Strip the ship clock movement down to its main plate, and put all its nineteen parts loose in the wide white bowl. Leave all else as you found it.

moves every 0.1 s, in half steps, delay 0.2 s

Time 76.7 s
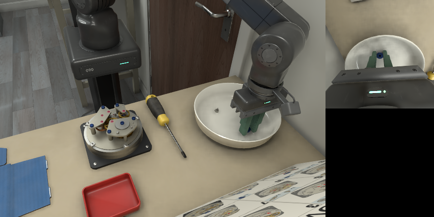C544 R554620356500600500407500464019e506511417

hold
hold
hold
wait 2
R497486501
R497470501500500500488
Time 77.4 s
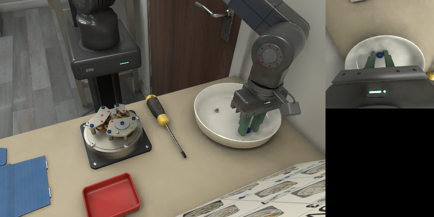C544 R554621356500600500407500464026e506511417

R497448501500502500500
R496434500500506500500
R478426500500526500500
R456432498500550500500
R431452495500574500500
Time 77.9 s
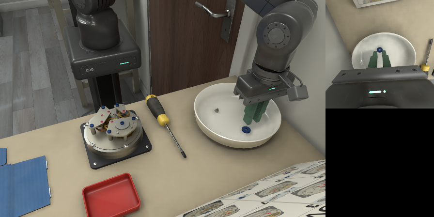C544 R553609356500600500405500468014e504507419

R415476493500592500500
R408492493500600500500
R407498493500602500500
R404498494500602500500
R406498494500602500500
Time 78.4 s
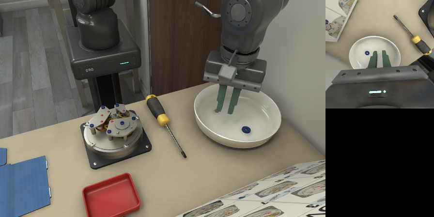C544 R533601354500600500410500544014e491496422

R407498493500602500500
R407498493500604500500
R406498494500604500500
R408498495500602500500
R408500495500602500500
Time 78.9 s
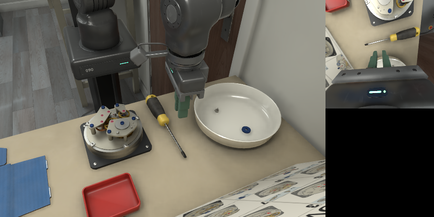C544 R508601352500600500485500599014e479490421

R408500493499600502500
R412502495499594502500
R421504494500580500500
R441512497500554500500
R464518499500528500500
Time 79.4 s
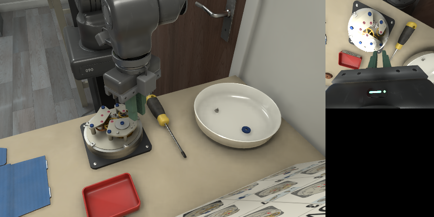C544 R484601350500600500569500572014e467486421

R485512501499512502500
hold
R499498502
hold
R499500502
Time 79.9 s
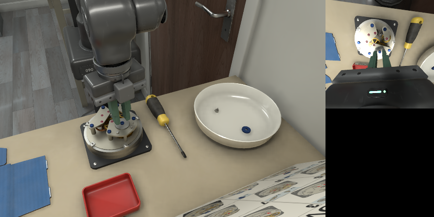C544 R477604349500600500582500557014e464486419

R499504502
R499508502
R499510502
R499510502
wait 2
R499498502501500498486
